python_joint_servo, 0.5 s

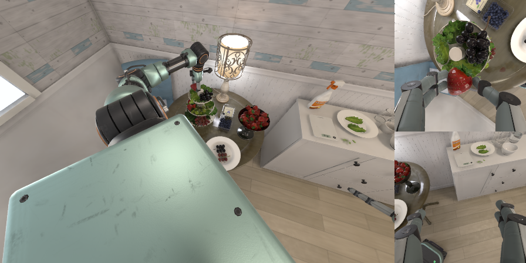R joints 21 17 100 36 -81 68, 634 -248 405, 59 32 -74, 48 -87 0, 126, tips 0 -75 146, 12 74 147, -12 74 147. L joints 5 66 88 52 -88 67, 448 630 375, 8 25 -96, -33 -90 -26, 43, tips 0 30 145, 12 -29 146, -12 -30 147. Torso joints 930. Camera 90 60 917, 29 45 -85, 84 -54 0
right.servo_j([0.362, 0.304, 1.747, 0.627, -1.415, 1.184])
right.gripper.move(0.126)
right.move_thumb(0.000, -0.075, 0.146)
right.move_index(0.012, 0.074, 0.147)
right.move_middle(-0.012, 0.074, 0.147)
left.servo_j([0.088, 1.154, 1.528, 0.902, -1.544, 1.173])
left.gripper.move(0.043)
left.move_thumb(0.000, 0.030, 0.145)
left.move_index(0.012, -0.029, 0.146)
left.move_middle(-0.012, -0.030, 0.147)
torso.move(0.930)

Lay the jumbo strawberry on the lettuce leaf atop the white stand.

right.servo_j([0.362, 0.303, 1.748, 0.626, -1.416, 1.184])
left.servo_j([0.051, 1.191, 1.525, 0.941, -1.508, 1.180])
left.gripper.move(0.028)
left.move_thumb(0.000, 0.026, 0.145)
left.move_index(0.012, -0.026, 0.146)
left.move_middle(-0.012, -0.026, 0.146)
